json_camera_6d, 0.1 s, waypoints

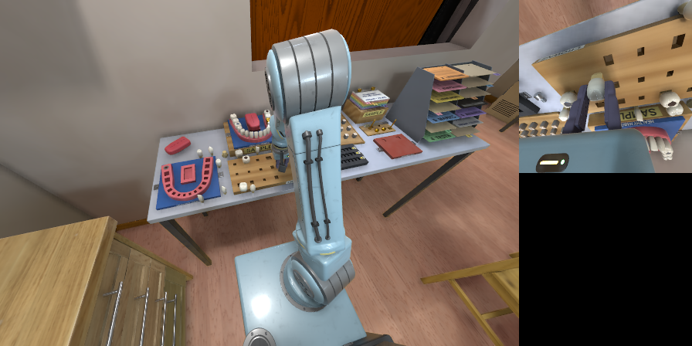R 80 -32 713, 0 64 77, -98 15 -12, 22. Base. Head -14 51. Camera 1534, 0 -63 -78
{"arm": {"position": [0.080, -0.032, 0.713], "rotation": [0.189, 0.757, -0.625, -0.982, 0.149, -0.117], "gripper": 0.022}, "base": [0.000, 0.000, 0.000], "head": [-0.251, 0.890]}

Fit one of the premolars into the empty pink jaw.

{"arm": {"position": [0.005, -0.030, 0.706], "rotation": [0.248, 0.753, -0.610, -0.969, 0.193, -0.156], "gripper": 0.018}, "base": [0.000, 0.000, 0.000], "head": [-0.251, 0.890]}
